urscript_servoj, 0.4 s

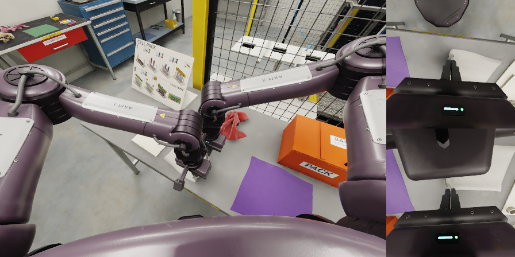R joints 104 27 -117 110 -68 8 26, 406 -98 83, -7 -1 -100, 57 82 -5, 3. L joints 95 10 -106 115 -69 -5 159, 325 -37 80, 3 -9 -100, 57 82 -6, 2. Torso joints 769. Base. Head -6 53. Camera 130 -9 622, 60 -6 -80, -10 -100 0
servoj([1.8142, 0.4733, -2.0367, 1.9215, -1.1913, 0.1478, 0.4522]) # right
rq_move(248) # right
servoj([1.6635, 0.1772, -1.8496, 2.0128, -1.2129, -0.0831, 2.7777]) # left
rq_move(249) # left
set_torso([0.769])
set_base([0.000, 0.000, 0.0000])
set_head([-0.0986, 0.9194])

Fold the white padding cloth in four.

servoj([1.8266, 0.4106, -2.0171, 1.8571, -1.2149, 0.2030, 0.4556]) # right
rq_move(243) # right
servoj([1.6842, 0.2522, -1.8395, 2.0358, -1.2098, -0.0510, 2.7275]) # left
rq_move(255) # left
set_base([0.000, 0.000, 0.0001])
